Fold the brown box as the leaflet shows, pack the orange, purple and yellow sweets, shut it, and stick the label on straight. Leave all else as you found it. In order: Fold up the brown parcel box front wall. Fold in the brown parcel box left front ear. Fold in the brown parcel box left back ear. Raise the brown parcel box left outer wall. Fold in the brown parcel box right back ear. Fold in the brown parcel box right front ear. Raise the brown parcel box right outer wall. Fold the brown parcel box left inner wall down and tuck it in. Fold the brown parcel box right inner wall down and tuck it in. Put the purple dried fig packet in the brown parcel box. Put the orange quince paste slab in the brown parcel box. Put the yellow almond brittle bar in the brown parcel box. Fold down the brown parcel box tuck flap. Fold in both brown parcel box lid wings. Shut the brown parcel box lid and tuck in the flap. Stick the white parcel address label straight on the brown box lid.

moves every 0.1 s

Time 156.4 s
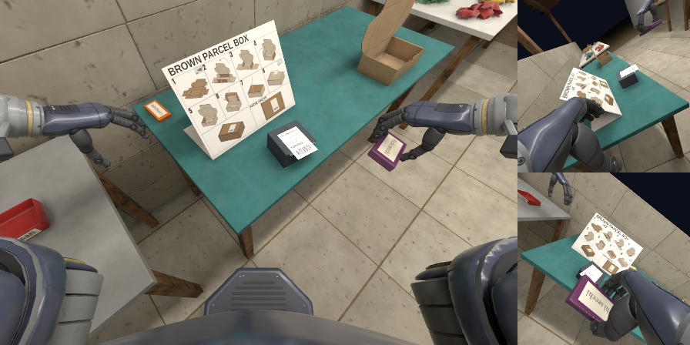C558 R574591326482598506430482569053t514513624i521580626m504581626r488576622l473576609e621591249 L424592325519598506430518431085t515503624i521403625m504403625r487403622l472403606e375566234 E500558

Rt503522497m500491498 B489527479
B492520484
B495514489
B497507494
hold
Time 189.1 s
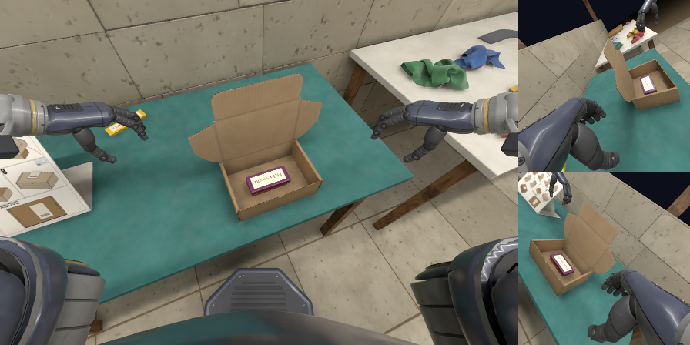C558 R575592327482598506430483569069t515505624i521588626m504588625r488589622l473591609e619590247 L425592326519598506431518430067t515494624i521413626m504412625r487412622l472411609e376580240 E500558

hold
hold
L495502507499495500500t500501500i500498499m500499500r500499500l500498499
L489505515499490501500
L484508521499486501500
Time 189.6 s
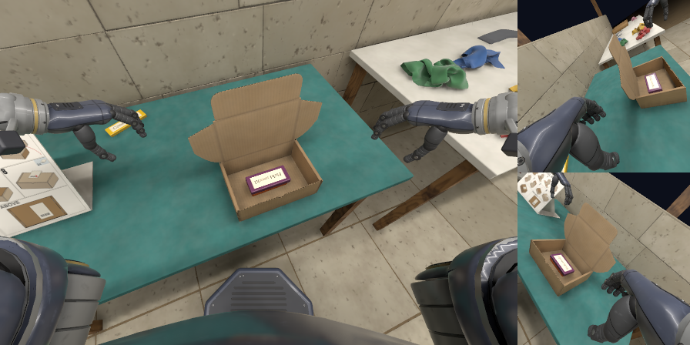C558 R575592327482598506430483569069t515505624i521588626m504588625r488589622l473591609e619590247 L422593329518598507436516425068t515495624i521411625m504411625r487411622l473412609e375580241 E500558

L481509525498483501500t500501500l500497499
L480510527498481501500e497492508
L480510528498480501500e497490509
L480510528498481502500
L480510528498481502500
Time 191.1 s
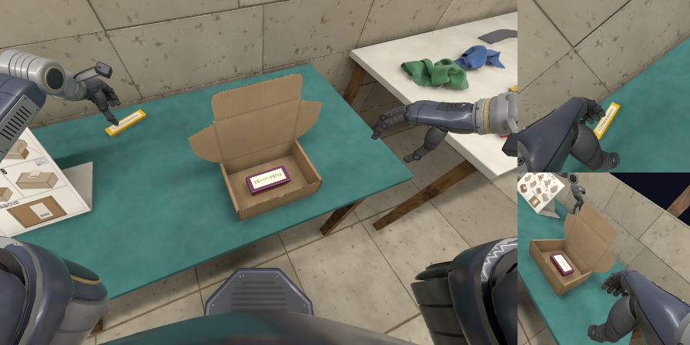C558 R575592327482598506430483569069t515505624i521588626m504588625r488589622l473591609e619590247 L390610374505600505532503405069t515495624i521411625m504411625r487411622l473410609e377569272 E500558

L480510528498481502500e514493533
L480510528498481502500
L480510528498481501500
L480510527498481501500
L483508523498484502500
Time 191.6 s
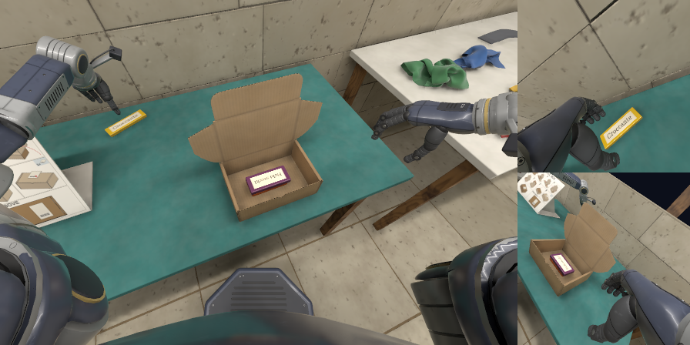C558 R575592327482598506430483569069t515505624i521588626m504588625r488589622l473591609e619590246 L377616392502600501566500425069t515495624i521411625m504411625r487411622l473410609e388566291 E500558

L488506517499488502500
L494503508500493501500
L498500502
hold
hold
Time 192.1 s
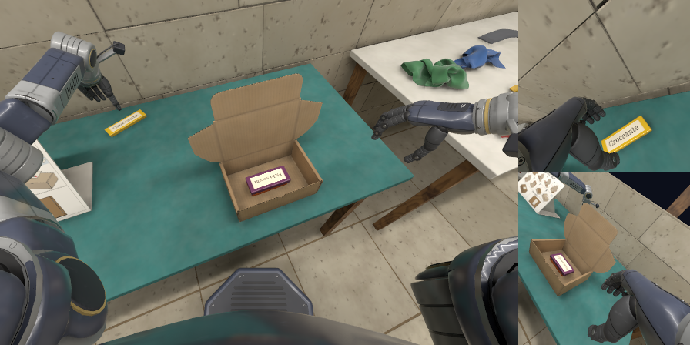C558 R575592327482598506430483569069t515505624i521588626m504588625r488589622l473591609e619590246 L374618396500600500574500433069t515495624i521411625m504411625r487411622l473410609e394566299 E500558

hold
hold
hold
L501499498
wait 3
L499508500
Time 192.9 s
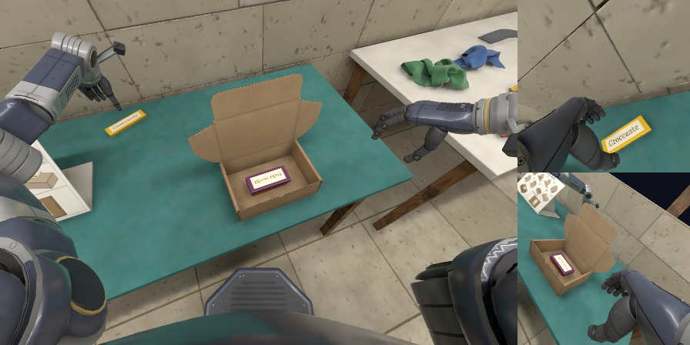C558 R575592327482598506430483569069t515505624i521588626m504588625r488589622l473591609e619590246 L374618396500600500574500433069t515495624i521411625m504411625r487411622l473410609e394566299 E500558

L498518501
L498526502
L497530502
L498529501
L498526500
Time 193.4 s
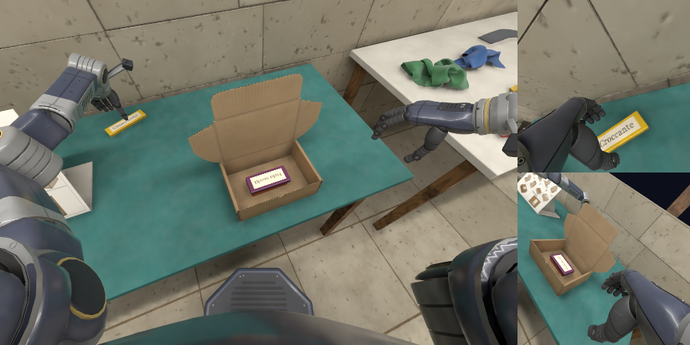C558 R575592327482598506430483569069t515505624i521588626m504588625r488589622l473591609e619590246 L373632398500600500574500433069t515495624i521411625m504411625r487411622l473410609e398572300 E500558

L500524500e509507506
L500521500
L500516499
L500512499
L500506498
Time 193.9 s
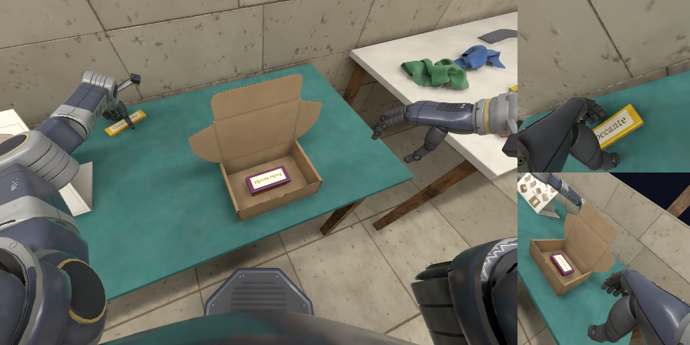C558 R575592327482598506430483569069t515505624i521588626m504588625r488589622l473591609e619590246 L372642398500600500574500433069t515495624i521411625m504411625r487411622l473410609e401576302 E500558

hold
hold
Lt500496500i500506500m500504500r500504500l500503500
L500499499t500488500i500514500m500512500r500511500l500511500
Lt500488500r500511500
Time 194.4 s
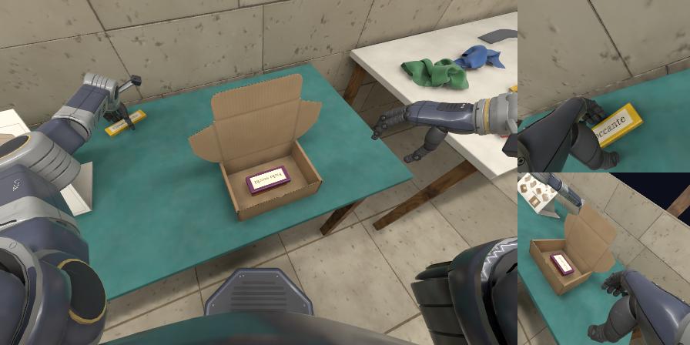C558 R575592327482598506430483569069t515505624i521588626m504588625r488589622l473591609e619590246 L373643398500600500574500433061t515492624i521416625m504415625r487415622l473415610e401577302 E500558

Lt500489500i500513500m500512500r500512500
Lt500490500i500498500m500512500r500512500l499508499
Lt500491500m500512500r500513500l500512500
Lt500498500i500501500m500499500r500501499l500506500
Lt500489498i500509500m500499499r500502499
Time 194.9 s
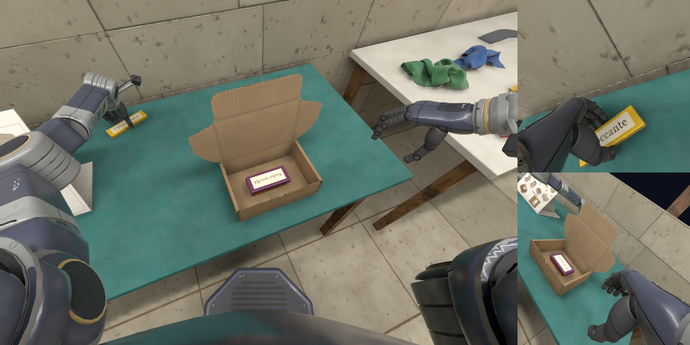C558 R575592327482598506430483569069t515505624i521588626m504588625r488589622l473591609e619590246 L373643398500600500574500433044t516484625i521421625m504428626r487429623l473431609e401576302 E500558

Lt500480496i500513499m501500498r500500499
Lt500480495i500511498m501504498r501502499
Lt500479495i500513497m500508498r501503499l500501500
Ll500503500
Lr500503500
Li499512498
hold
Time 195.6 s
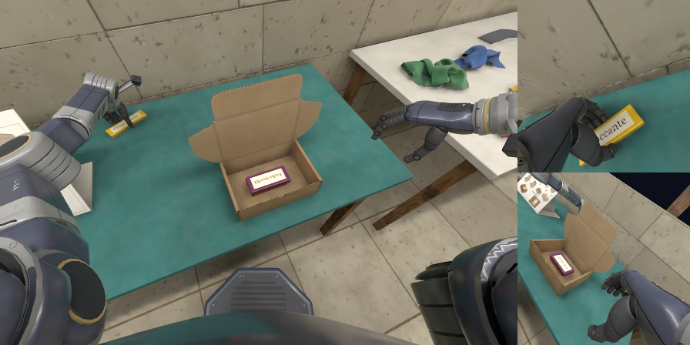C558 R575592327482598506430483569069t515505624i521588626m504588625r488589622l473591609e619590246 L373643398500600500574500433039t516481624i521427625m504427625r487427622l472431609e401577302 E500558

L500497499
L500486498
L501472496
L501460495
L502454494
